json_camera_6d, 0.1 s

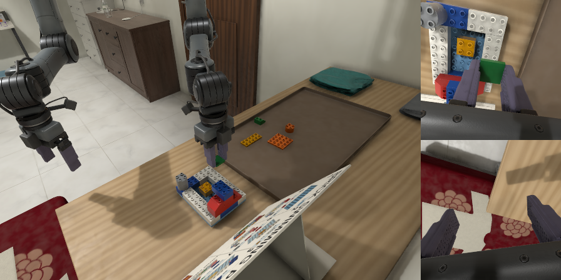R -409 56 667, 7 79 61, 91 20 -36, 94. L 18 50 673, 8 79 61, 76 -44 47, 31. Base. Camera 560, -7 -79 -61
{"right": {"position": [-0.409, 0.056, 0.667], "rotation": [0.410, -0.583, 0.701, 0.909, 0.203, -0.364], "gripper": 0.094}, "left": {"position": [0.018, 0.050, 0.673], "rotation": [-0.640, -0.429, 0.638, 0.764, -0.438, 0.473], "gripper": 0.031}, "base": [0.000, 0.000, 0.000]}

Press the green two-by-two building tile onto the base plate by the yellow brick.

{"right": {"position": [-0.409, 0.056, 0.667], "rotation": [0.410, -0.583, 0.701, 0.909, 0.203, -0.364], "gripper": 0.094}, "left": {"position": [0.018, 0.055, 0.678], "rotation": [-0.640, -0.429, 0.638, 0.764, -0.438, 0.473], "gripper": 0.022}, "base": [0.000, 0.000, 0.000]}
